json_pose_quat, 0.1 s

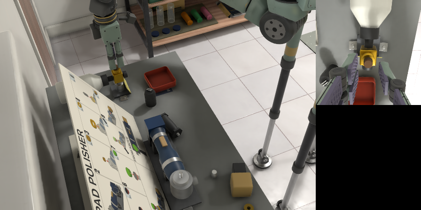R 750 13 139, 0 0 -100, 27 -96 0, 30. Camera 668 914 884, -3 -68 -74, -99 12 -7
{"arm": {"position": [0.750, 0.013, 0.139], "rotation": [0.000, 0.991, 0.134, 0.000], "gripper": 0.030}}

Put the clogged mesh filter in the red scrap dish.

{"arm": {"position": [0.750, 0.013, 0.123], "rotation": [-0.001, 0.991, 0.134, 0.000]}}
